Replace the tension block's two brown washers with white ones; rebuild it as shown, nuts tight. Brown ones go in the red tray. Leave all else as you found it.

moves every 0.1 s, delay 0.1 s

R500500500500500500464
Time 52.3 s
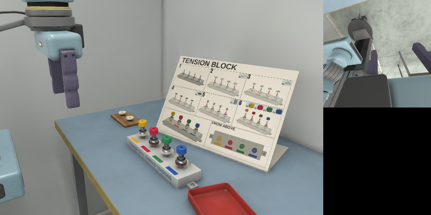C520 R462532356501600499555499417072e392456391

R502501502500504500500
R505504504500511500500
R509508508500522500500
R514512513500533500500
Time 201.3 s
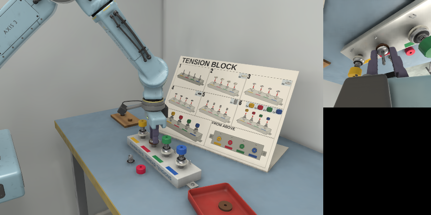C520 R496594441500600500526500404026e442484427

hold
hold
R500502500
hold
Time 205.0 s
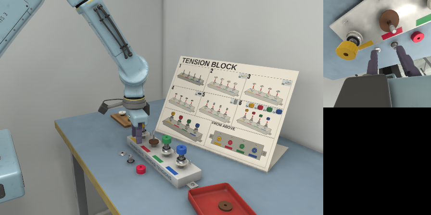C520 R485592441500600500532500405040e435478427

R521508503
R510507500
R504506497500500500460
hold
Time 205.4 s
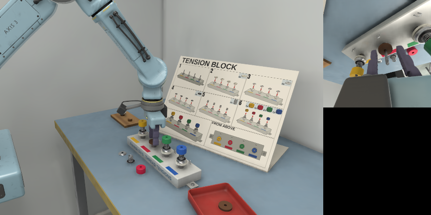C520 R496595443500600500527500404040e442485429

R500501499
hold
hold
hold
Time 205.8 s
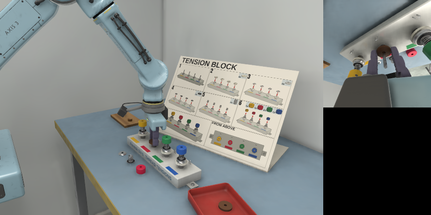C520 R496596442500600500527500404029e442485428

hold
hold
R500493500
R500486500
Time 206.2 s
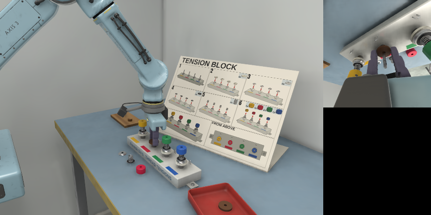C520 R496596442500600500527500404028e442485428

R500481500
R500479500
R500477500
R500478500
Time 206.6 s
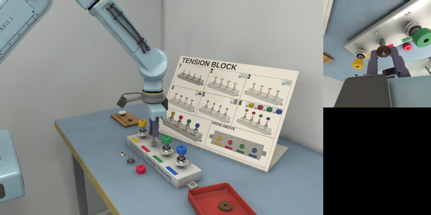C520 R496587442500600500527500404028e439481427

R503480496
R506483488500498500500
R513491473500496500500
R520497460500495500500
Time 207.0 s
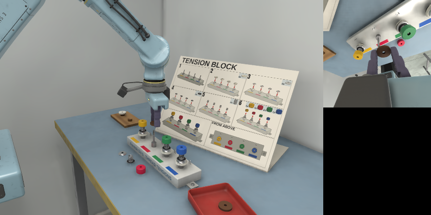C520 R498579438500600500529500404028e435478425

R525501451501494500500
R527501447501494500500
R527502445500493500500
R527501446500493500500
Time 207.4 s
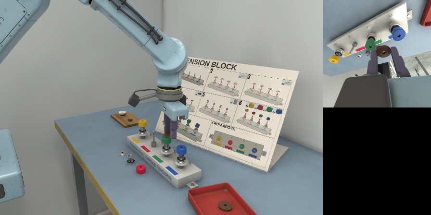C520 R509579417500600500537501407028e441481414

R527501445500493500500
R528501445500493499500
R528502445500493499500
R526504447500493500500
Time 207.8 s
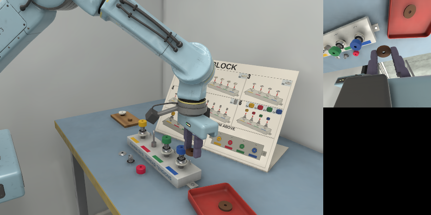C520 R521579393500600500547500412028e449489400

R523514453500494500500
R520525461500495499500
R513535474
R506538487
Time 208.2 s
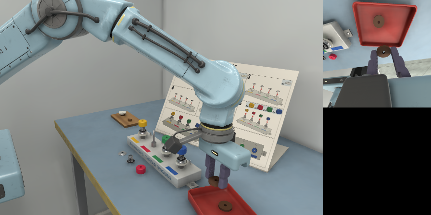C520 R531587374500600500555500416028e457502388

R502528497
R501516500
R500507500500499500500
hold
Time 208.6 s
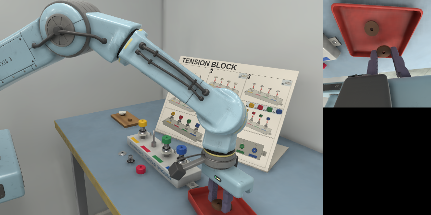C520 R532597372500600500555500416028e460509386

hold
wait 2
R500505502
R501510503
R501515503
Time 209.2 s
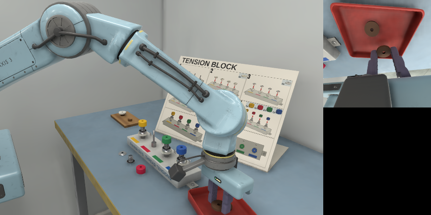C520 R532598372500600500555500417028e461510386

R500515501
R500512500
R500508500500500500510
R500504500500500500506
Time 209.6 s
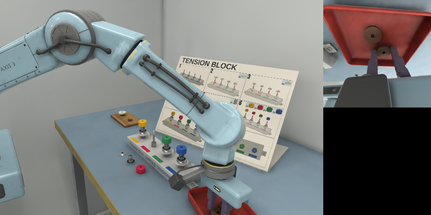C520 R532604373500600500555500417028e462513386

hold
hold
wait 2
R500491501
R499480502
